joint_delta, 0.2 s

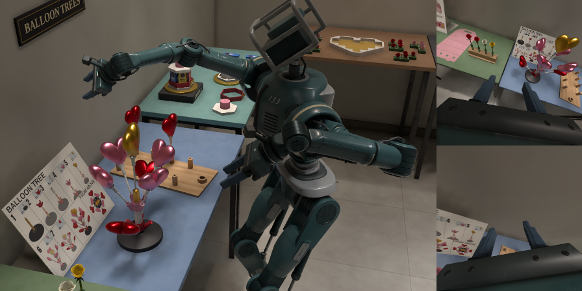R joints 115 7 -110 44 -115 88 31, 702 -216 490, 54 -60 -59, -18 -76 62, 57. L joints 58 112 -36 113 -56 57 -16, 401 425 483, 72 -32 -62, -40 -91 0, 57. Torso joints 431. Base. Camera 744 1457 1217, -25 -82 -51, -96 29 1

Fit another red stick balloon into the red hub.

R500498500498500501500500 L501500498499501500498500 B500487496
